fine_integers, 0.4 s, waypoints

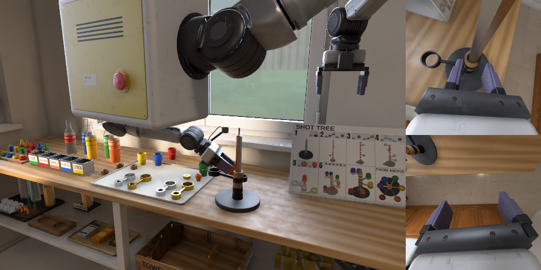R 397 -365 1238, 0 0 -100, 34 -94 0, 94. L 396 -19 943, 32 -74 -59, -92 -40 0, 40. Base. Camera -432 -508 1294, 78 58 -23, 59 -81 0
39731,-36466,123790,30931,5436,-14,9400,39550,-1906,94297,20300,-13344,10299,4046,0,0,0

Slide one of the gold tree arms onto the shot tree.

39775,-36438,123801,30926,5434,-9,9400,37566,3865,94953,17599,-17551,7352,2755,0,-11,1
